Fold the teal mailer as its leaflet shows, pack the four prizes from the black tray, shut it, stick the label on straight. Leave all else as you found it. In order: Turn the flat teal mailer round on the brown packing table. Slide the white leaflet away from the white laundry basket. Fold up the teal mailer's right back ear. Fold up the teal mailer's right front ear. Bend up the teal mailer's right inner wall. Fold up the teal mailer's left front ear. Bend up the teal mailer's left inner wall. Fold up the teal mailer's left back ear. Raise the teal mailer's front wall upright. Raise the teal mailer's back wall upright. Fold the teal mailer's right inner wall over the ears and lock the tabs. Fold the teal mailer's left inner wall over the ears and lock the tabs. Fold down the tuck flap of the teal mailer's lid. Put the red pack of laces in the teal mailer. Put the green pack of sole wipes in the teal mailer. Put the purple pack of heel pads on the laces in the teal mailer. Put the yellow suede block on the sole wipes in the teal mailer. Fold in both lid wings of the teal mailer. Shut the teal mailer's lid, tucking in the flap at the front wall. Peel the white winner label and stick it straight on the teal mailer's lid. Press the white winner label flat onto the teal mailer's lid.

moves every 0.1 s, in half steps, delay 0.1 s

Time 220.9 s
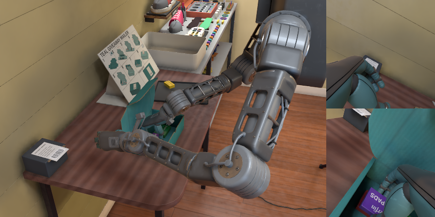C532 R484717532499600500407500536041t515518625i521574626m504573625r488573622e582660577 L450681496489550586599500513031t515476624i521430625m504430625r488430622e540633395

Rt500498500i500502500m500502500r500502500
Rt500496500i500504500m500504500r500504500
Rt500494500i500508500m500508500r500508500
Rt500496500i500506500m500506500r500507500
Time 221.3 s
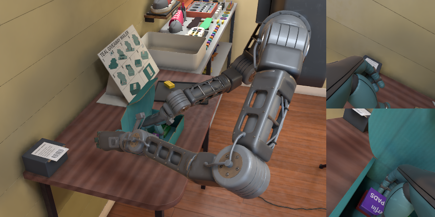C532 R484717532499600500407500536046t515515625i521576626m504575625r488575622e582660577 L450681496489550586599500513031t515476624i521430625m504430625r488430622e540633395

Rt500498500
hold
R500486500t500501500
R500460500
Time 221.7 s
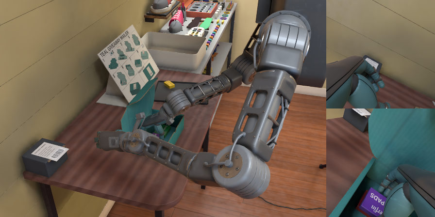C532 R484716532500600500407500536055t515511625i521582626m504581625r488581622e582660577 L450681496489550586599500513031t515476624i521430625m504430625r488430622e540633395

R508436507501496498500t500504500i500499500m500499500r500497500
R522420517501488498500t500508499i500496499m500498499e510498541
R535428541500482500500t500502500i500499500m500499500e525498567
R546452567500480500500t500506499i500496499m500497499e543496583
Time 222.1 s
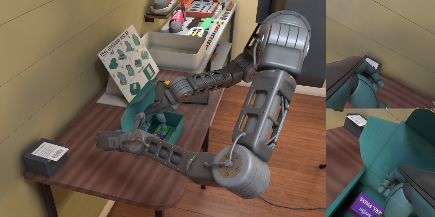C532 R488702534500600500405500531048t515517624i521579625m504580625r488579622e584660581 L450681496489550586599500513031t515476624i521430625m504430625r488430622e540633395

R551478585500480500500t500498500i500499500m500498500e557490591
R551494592500480500500e562480595
R548500593500480500500e562470595
R548502595500482500500e563462593
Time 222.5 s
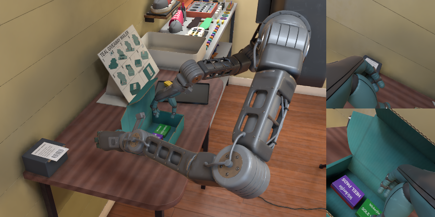C532 R499697553500600500401500516047t515516624i521578625m504578625r488579622e596658600 L450680496489550586599500513031t515476624i521430625m504430625r488430622e540633395

R546502594500482500500e560452590
R541502595500480500500
R532504598500480500500
R524508602501482498500
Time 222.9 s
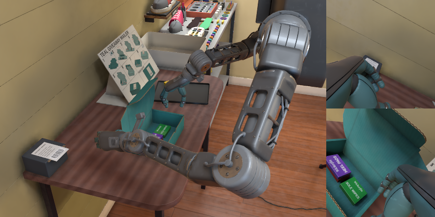C532 R509698573499600500400499501048t515516624i521578625m504578625r488579622e609648620 L450681496489550586599500513031t515476624i521430625m504430625r488430622e540633395

R514508603501482498500
R503510604500480500500
R494512605500480500500
R488512603500482500500
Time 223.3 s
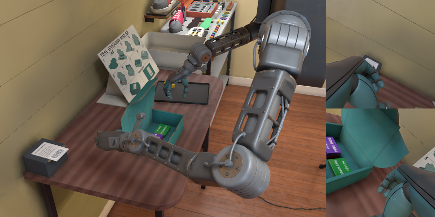C532 R511700596500600500401500487048t515516624i521578625m504578625r488579622e616633635 L450681496489550586599500513031t515476624i521430625m504430625r488430622e540633395

R485512602498482499500
R486514603498480499500
R486512605500480500500
R486512603500482500500
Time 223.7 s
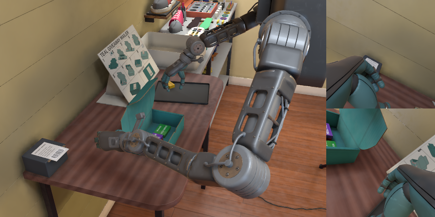C532 R509703619500600500404500473048t515516624i521578625m504578625r488579622e614622642 L450681496489550586599500513031t515476624i521430625m504430625r488430622e540633395

R485512602500480500500
R485514602500480500500
R485512602500480500500
R486514603502480501500
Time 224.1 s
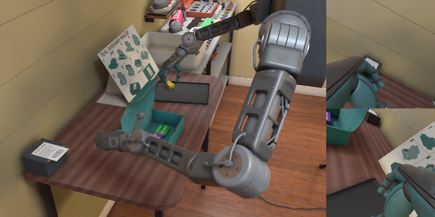C532 R506705641501600499409500459048t515516624i521578625m504578625r488579622e609621642 L450681496489550586599500513031t515476624i521430625m504430625r488430622e540633395

R485512600502480501500
R487512594502482501500
R489510581502486501500
R496508545500492500500
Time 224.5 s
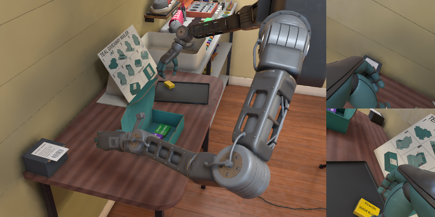C532 R504707660500600499415500448048t515516624i521578625m504578625r488579622e596627638 L450681496489550586599500513031t515476624i521430625m504430625r488430622e540633395

hold
hold
hold
hold
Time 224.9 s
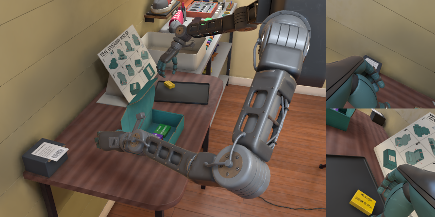C532 R503708665500600499416499445048t515516624i521578625m504578625r488579622e590627636 L450681496489550586599500513031t515476624i521430625m504430625r488430622e540633395

R504522474t500499500i500501500m500501500r500501500
R505544451500502500500
R504552459
R502544486t500505500i500495500m500496500r500495500
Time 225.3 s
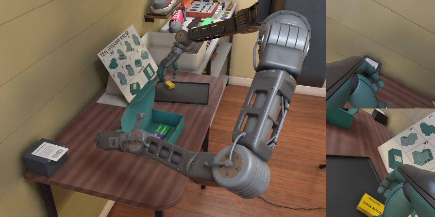C532 R504714659500600499416500446049t515515624i521579625m504579625r488579622e592629635 L450681496489550586599500513031t515476624i521430625m504430625r488430622e540633395

R499532502
R499522502i500495500m500496500r500495500
Rt500504500i500495500m500496500r500495500
Ri500495500m500496500r500495500
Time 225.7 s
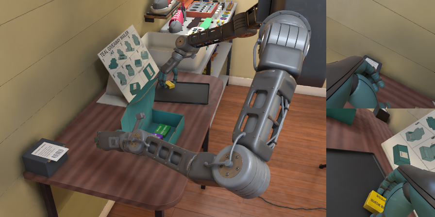C532 R504720659500600499416499446040t516519624i521574625m504574625r488574622e589632632 L450681496489550586599500513031t515476624i521430625m504430625r488430622e540633395

Rt499504500i500495500m500496500r500495500
Rt499504500i500495500m500496500r500495500
Rt499505500i500495500m500496500r499495500
Rt500505500i500495500m500496500r499495500
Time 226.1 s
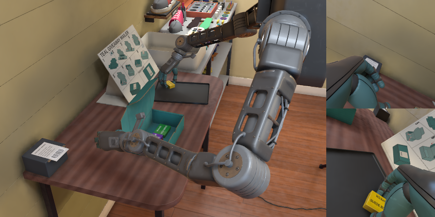C532 R504720659500600499416500446032t515521625i521567625m504569625r488568622e589632632 L450681496489550586599500513031t515476624i521430625m504430625r488430622e540633395

Rt500501500i500501500m500496501r500494500
Ri500501500m500496501r500500499
R501500498m500495500
R503478499t499505499i500498499m500499499r500498499
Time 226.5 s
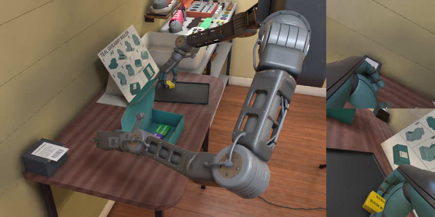C532 R503720659500600499416500446031t516520625i521567626m504565626r487565622e589632632 L450681496489550586599500513031t515476624i521430625m504430625r488430622e540633395

R503448499500502500500t500510498i500495499m500498499r501500500e538474531
R501418490502512501500t500515497i500493498m500497498r500499500
R503408470500522500500t500516497i499492498m501495498r500499500
R508432433498526499500t500515497
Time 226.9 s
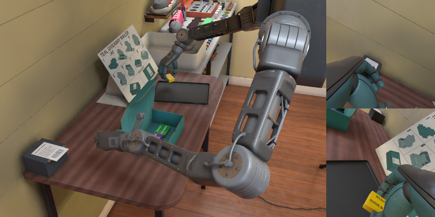C532 R504707657500600500413500451028t516522624i521566625m504565626r487565621e597627638 L450681496489550586599500513031t515476624i521430625m504430625r488430622e540633395

R512464403498528499500
R513484385498528499500m500495498r500497499
R512492382498528499500
R511494384498528499500
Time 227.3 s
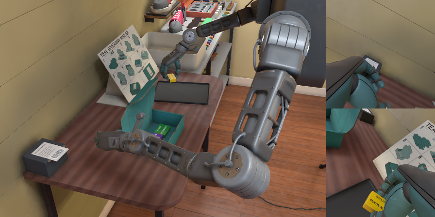C532 R506700637501600500405501470028t516523625i521566625m504565625r487564621e611619643 L450681496489550586599500513031t515476624i521430625m504430625r488430622e540633395

R511492384497528501500
R513494387497528501500
R512494388500528500500
R512492388500528500500
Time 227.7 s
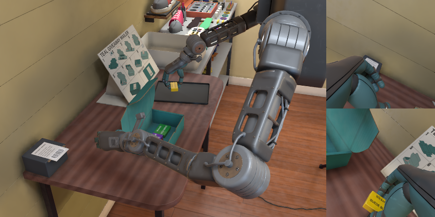C532 R508699611500600499400500490028t516523625i520566625m504565625r487564621e614621642 L450681496489550586599500513031t515476624i521430625m504430625r488430622e540633395

R510492390500528500500
R505494390500528500500
R497496390500528500500
R479502393500528500500e456582419
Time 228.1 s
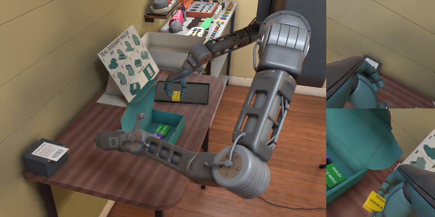C532 R510697587500600499401500511028t516523625i520566625m504565625r487564621e613635633 L450681496489550586599500513031t515476624i521430625m504430625r488430622e540634395

R462508396500528500500e439578407
R447510402500528500500e429568400
R443516409500526500500e428554397
R451530428500516500500e444534419
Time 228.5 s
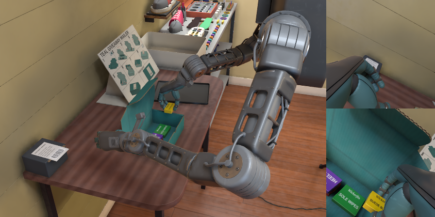C532 R500699565500600499405500532028t516523625i520566625m504565625r487564621e601652613 L450681496489550586599500513031t515476624i521430625m504430625r488430622e540634395

R465546451
R483562476
R493568489
R499554496
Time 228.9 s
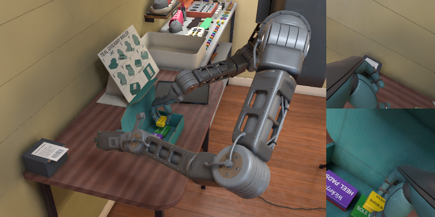C532 R494710556500600499407500536028t516523625i520566625m504565625r487564621e593658600 L450681496489550586599500513031t515476624i521430625m504430625r488430622e540634395

R501534498
R500516500
hold
hold
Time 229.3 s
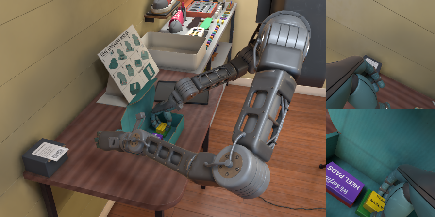C532 R494716555500600499407500536028t516522625i520566625m504565625r487564621e593659598 L450681496489550586599500513031t515476624i521430625m504430625r488430622e540633395

Rt500507498i500496499m500498499r500499500
Rt499500500i500499500m500499500r500500501
Rt500498500i500502500m500502500r500502500
Rt500496500i500505500m500505500r500505500
Rt500494500i500508500m500511500r500511500
Rt500496500i500507500m500511500
Rt499500500i500506500m500510500
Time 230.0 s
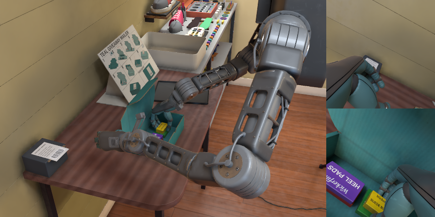C532 R494717555500600499407500536037t516518625i521570625m504570625r487570622e593659598 L450681496489550586599500513031t515476624i521430625m504430625r488430622e540633395

Rt500502500m500505500
R500484500i500501500m500499500
R499458502t500501500i500499500m500497500
R506444506r501500500e498492518
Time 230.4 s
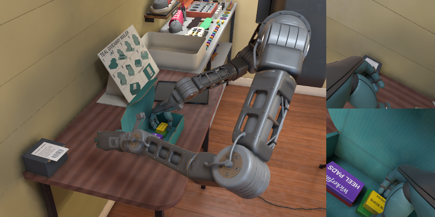C532 R494715555500600499407500536045t515518625i521576625m504579625r487576622e593659598 L450681496489550586599500513031t515476624i521430625m504430625r488430622e540633395

R517442514e506490527
R526446519m500499500
R529448520
R529454528494504505500t500505500i500496500m500495500r500495500
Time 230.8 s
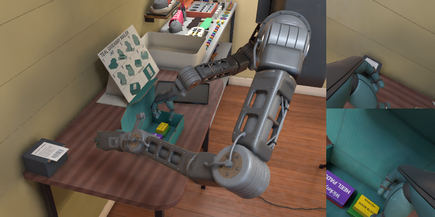C532 R497703558500600499407500536043t515518625i521575625m504576625r488576622e595657603 L450681496489550586599500513031t515476624i521430625m504430625r488430622e540633395

R526466544484510512500
R526474557474514517500t500505500i500496500m500495500r500495500
R526476558471514518500t500505500i500496500m500496500r500497500
R524476556471514520500t500502499i501500500m501500500e574464553
